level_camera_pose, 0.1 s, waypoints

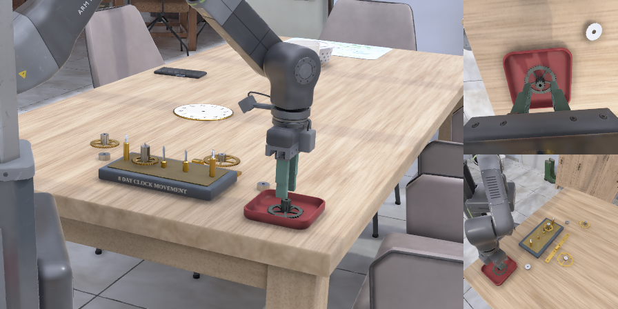R 117 490 1318, 0 100 0, 41 0 91, 32. Base. Camera 1301, 1 31 95, 100 -4 0
R529623579500600500541500591032 B500500500

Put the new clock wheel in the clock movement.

R523614585500600500541500591032
